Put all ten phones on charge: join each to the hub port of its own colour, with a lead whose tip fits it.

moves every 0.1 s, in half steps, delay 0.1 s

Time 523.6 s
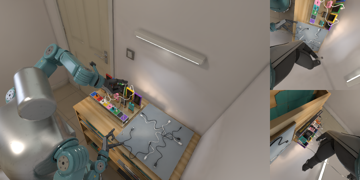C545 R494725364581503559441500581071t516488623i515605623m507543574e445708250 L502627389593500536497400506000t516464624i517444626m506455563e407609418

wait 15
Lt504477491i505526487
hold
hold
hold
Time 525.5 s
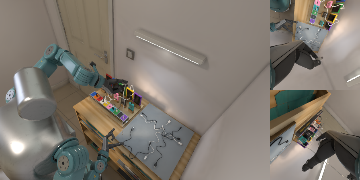C545 R494725364581503559441500581072t515488623i515606623m507543574e445708250 L502627389593500536497400506000t516465624i516444625m506455563e407609418

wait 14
Lt502476490
hold
hold
hold
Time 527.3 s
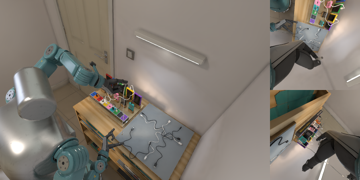C545 R494725364581503559441500581072t515488623i515606623m507543574e445708250 L502627389593500536497400506000t516465624i516444625m506455563e407609418

hold
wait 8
R502500501498500503500t500502501i500492502 L500504500
R502502501494500508500t500508501i500485502 L502510501e495492497
R503504502489498512500t500512501i500483501 L503518502e495490497
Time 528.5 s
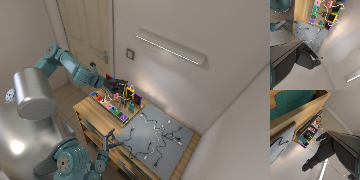C545 R494726364581505559441500581069t515488623i515601625m507543574e446708250 L501627389593500536497400506000t516465624i516444625m506455563e407609418

R504506505485498519500t500513501i500487500 L503524502e497494498
R507508507480496525500t500510501i500488500 L503528502e501502503
R510510507477496530500i500494501 L503526502499500502500e502506504
R510512507475496529500t499503498i500495500 L502520501
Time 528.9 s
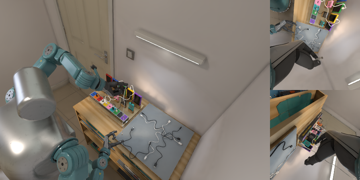C545 R496728366576528558439500579044t516504625i515582625m507543574e474702248 L502633390593500536497400507000t516465624i516444625m506455563e407609418

R507512507475496529500t499507499 L500514500
R507510507475496529500t500509500 L500510500
R509510508474496531500t501503500i501494500 L500510500
R510512507474496531500t501514499i502483498m500500498 L500510500
